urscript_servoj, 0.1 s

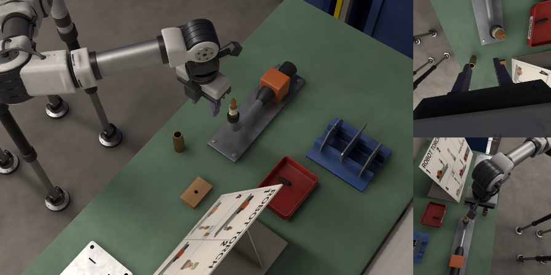R joints 51 111 -85 97 -69 92 143, 748 5 187, 0 0 -100, 100 -9 0, 45. Torso joints 572. Camera 1166 -556 1265, -30 40 -87, 83 55 -3
servoj([0.8865, 1.9365, -1.4855, 1.6882, -1.1983, 1.6018, 2.4885])
rq_move(150)
set_torso([0.572])

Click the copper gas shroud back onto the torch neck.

servoj([0.9921, 1.8832, -1.4810, 1.8178, -1.2391, 1.5780, 2.3046])
rq_move(141)
